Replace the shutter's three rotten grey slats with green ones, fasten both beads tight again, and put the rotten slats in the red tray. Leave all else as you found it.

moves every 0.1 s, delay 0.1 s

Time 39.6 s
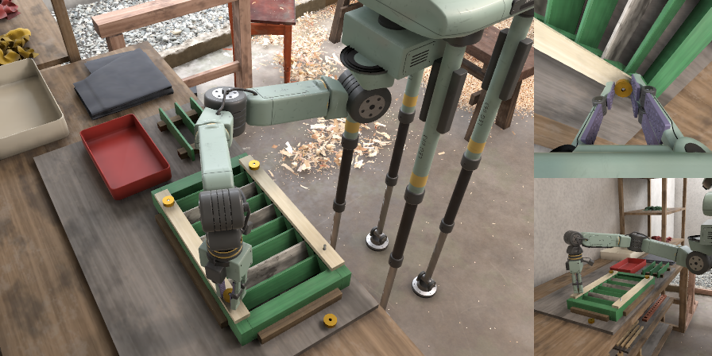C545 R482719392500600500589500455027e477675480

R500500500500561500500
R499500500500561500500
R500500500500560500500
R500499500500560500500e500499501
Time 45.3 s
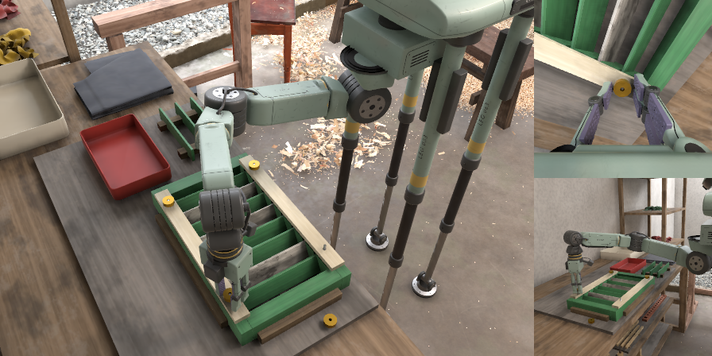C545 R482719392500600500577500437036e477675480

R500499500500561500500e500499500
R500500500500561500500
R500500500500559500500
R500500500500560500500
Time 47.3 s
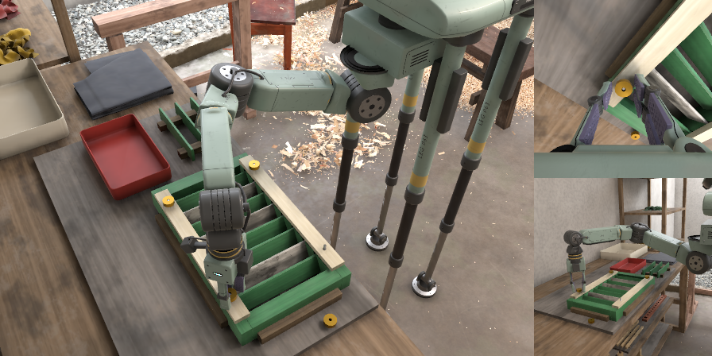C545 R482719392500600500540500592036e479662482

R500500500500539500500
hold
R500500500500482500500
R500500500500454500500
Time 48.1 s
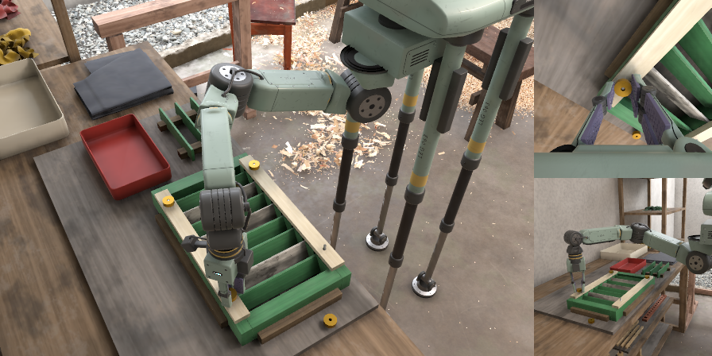C545 R482719392500600500521500598026e479663482

R499500499500440500500
R500500499499440500500
R500500499499440500500
R500500499500439500500
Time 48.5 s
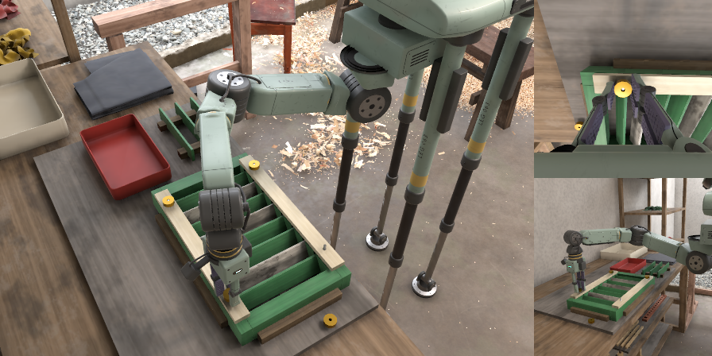C545 R482719392500600500437500577026e478666482

R500500499500439500500
R500500499500440500500
R500500499500439500500
R500500499500440500500
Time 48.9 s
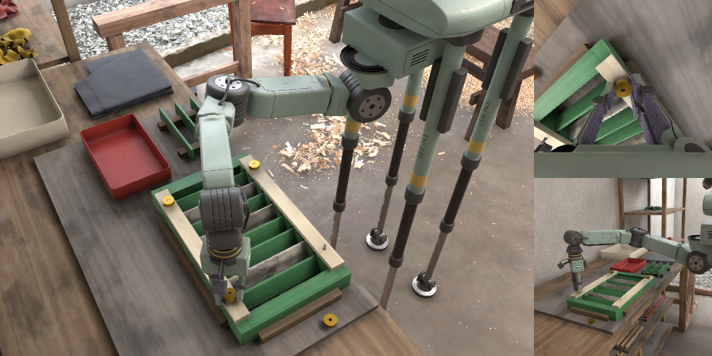C545 R482719392500600500400500498026e477669481

R500500499500439499500e499510499
R500500499500439499500
R500500499500438499500
R500500499500439500500
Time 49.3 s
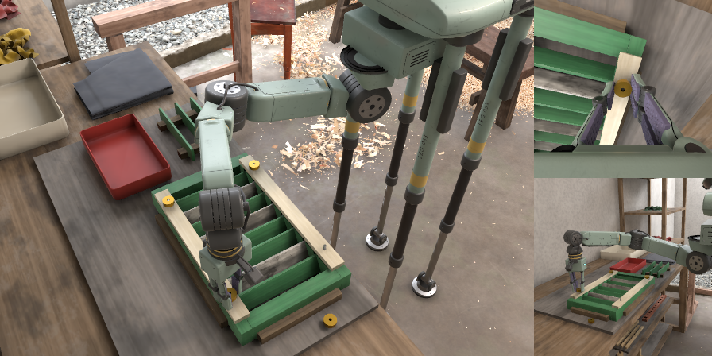C545 R482719392500600500439500421026e477672481

R500500499500440500500
R500500499500439500500
R500500499500440500500
R500500499500439500500
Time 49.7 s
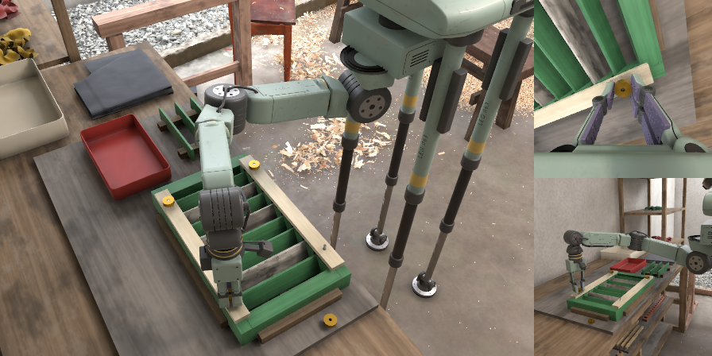C545 R482719392500600500524500403026e477674480

R500500499500440500500
R500500499500444500500
R500500499500464500500
R500500499500487500500
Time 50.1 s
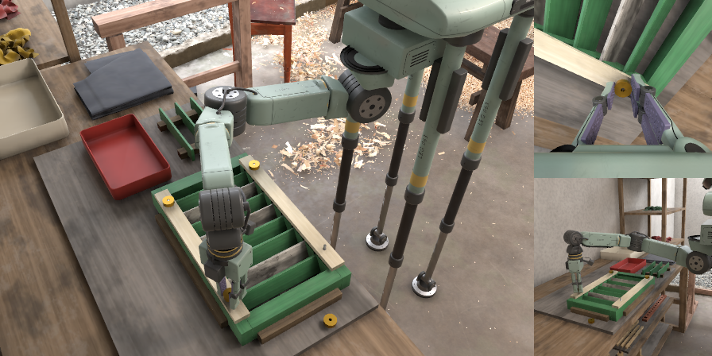C545 R482719392500600500590500457026e477675480

hold
hold
R500500499500525500510
R500500499500550500500
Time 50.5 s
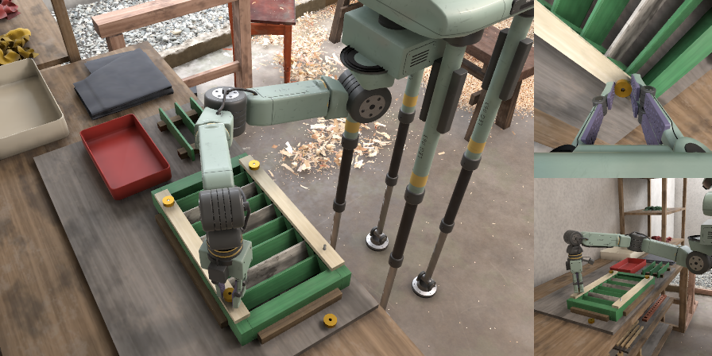C545 R482719392500600500595500468026e477675480

R500500500500560500500e500499500
R500500500500559500500
R500500500500560500500
R500500500500559500500
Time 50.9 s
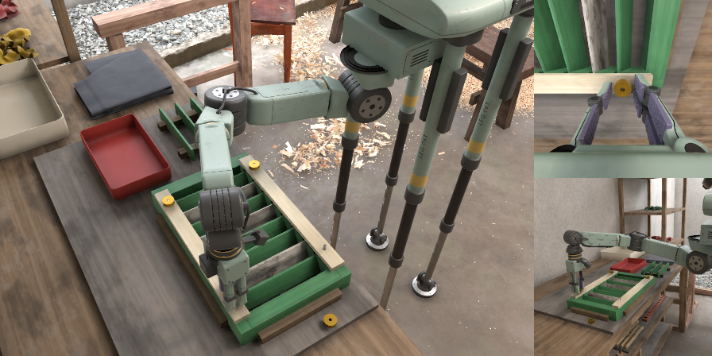C545 R482719392500600500542500409036e477675480

R500500500500559500500
R500500500500560500500
R500500500500560500500
R500500500500561500500
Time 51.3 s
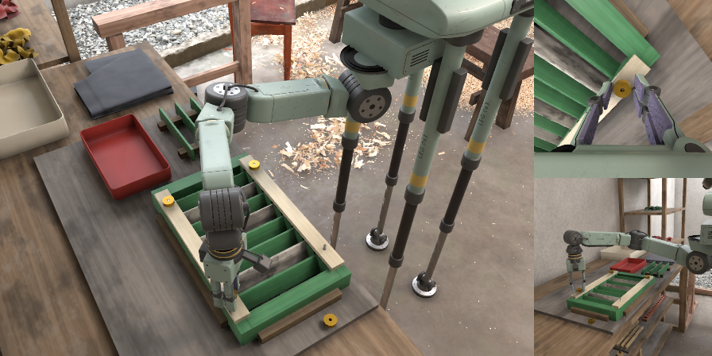C545 R482719392500600500458500409036e477672481

R500500500500561500500
R500500500500559500500e500498502
R500500500500559500500
R500500500500561500500
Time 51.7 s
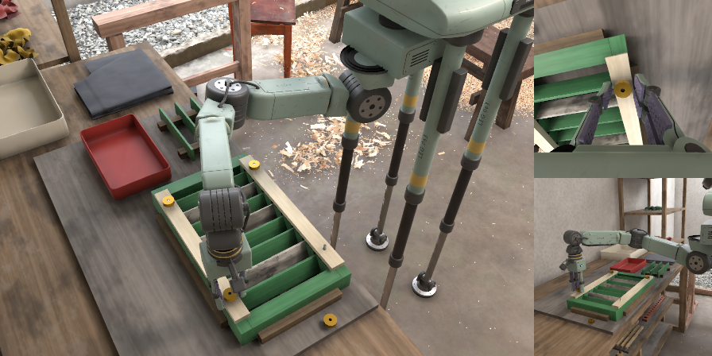C545 R482719392500600500403500476036e477670481

R500500500500560500500
R500500501500560500500
R500500500500560500500
R500500500500560500500
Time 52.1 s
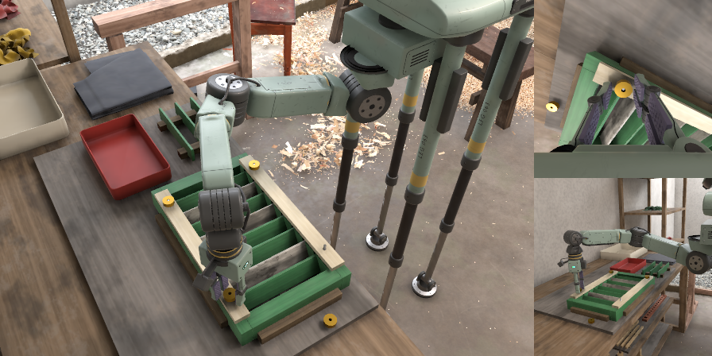C545 R482719392500600500420500560036e478668481

R500500500500560500500
R500499500500560501500
R500500500500560500500
R500500500500559500500e502494500
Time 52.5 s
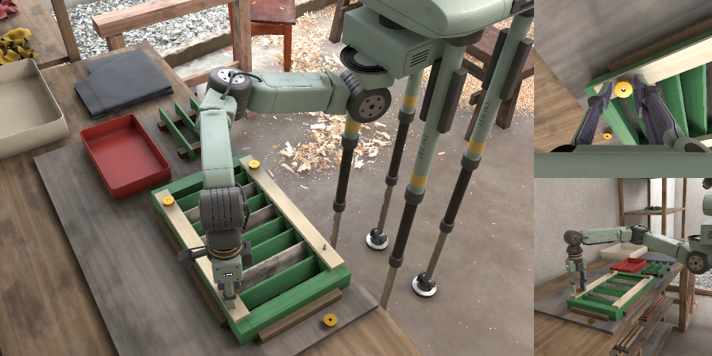C545 R482719392500600500497500600036e478664482

R500500500500559500500
R500500500500556500465
R500499500500539500500
R500500500
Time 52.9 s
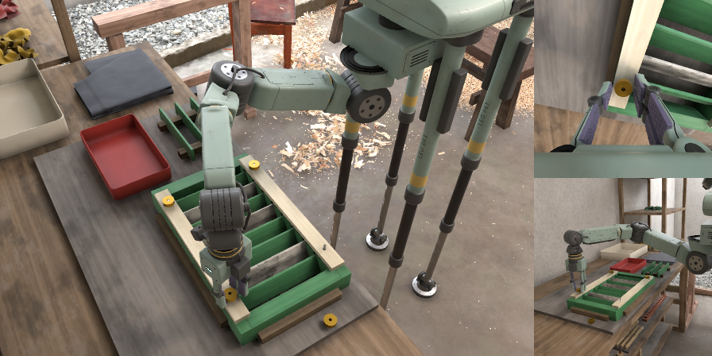C545 R482719392500600500568500573036e480660482

R500500500500482500500
R500500500500454500500
R500500500500442500500
R501500500500440500500
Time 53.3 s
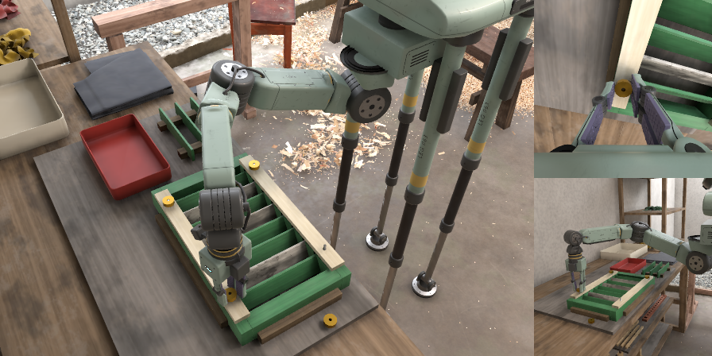C545 R482718392500600500561500579026e479661482

R500500500500439500500
R500500500500440500500
R500500500500439500500
R500500500500439500500
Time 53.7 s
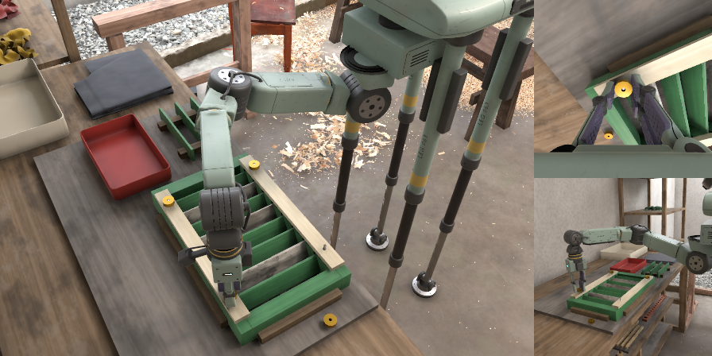C545 R482718392500600500477500597026e478665482

R500500500500439500500
R500500500500439500500
R500500500500439500500
R500500500500440500500
